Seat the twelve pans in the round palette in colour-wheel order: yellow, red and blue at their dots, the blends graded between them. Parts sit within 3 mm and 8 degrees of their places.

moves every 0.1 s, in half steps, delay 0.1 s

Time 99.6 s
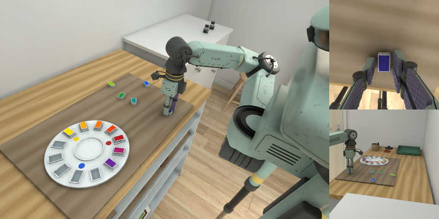C542 R519629391500600500542500591030e605585414

hold
R500500500500500500485
hold
hold
hold
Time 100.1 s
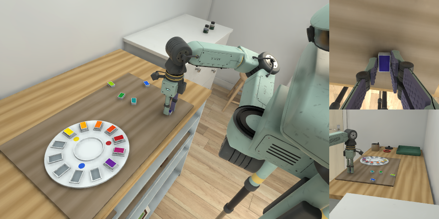C542 R519629391500600500542500591020e605585414

hold
hold
R500484500500500500493
R500456500
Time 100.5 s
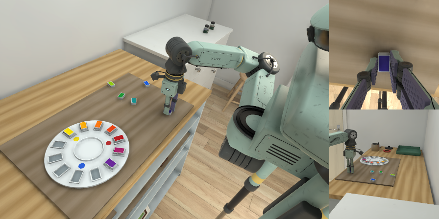C542 R519628391500600500542500591020e604585414

R491436488500504500500
R478440468500508500500
R458456442500514500500
R440474417500520500504
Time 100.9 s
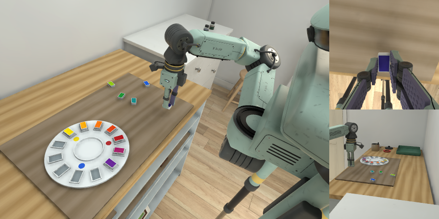C542 R514616385500600500548500588020e598575413

R431488402500526500500e396448505
R427496397499528502500e375478513
R425500396499528502500e363498513
R425500396497526501500e355504503
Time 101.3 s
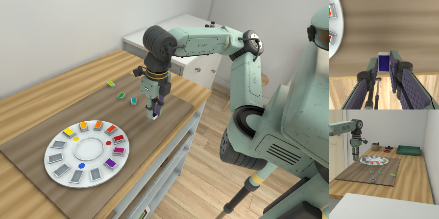C542 R500614364500600501563499577020e573568414

R424500393499526502500e348508492
R425502396499528502500e348516480
R426506394499528502500e356512464
R427510397499528502500e367510452
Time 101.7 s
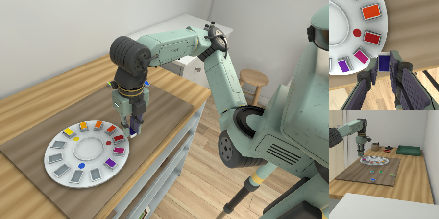C542 R486615345501600501576499565020e549568412

R426514399499526502500e379502441
R427520400499526502500e383516438
R442526418499522502500e410520448
R460528443499516502500
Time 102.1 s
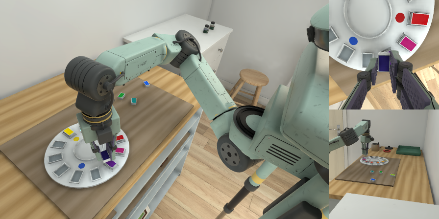C542 R470619322501600501587499549020e518571397

R475522468
R488512488499504502500
hold
R502500501499500502500
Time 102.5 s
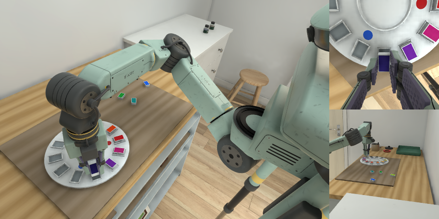C542 R467621318500600500589499545020e514571394

R500500500
hold
hold
R500512500
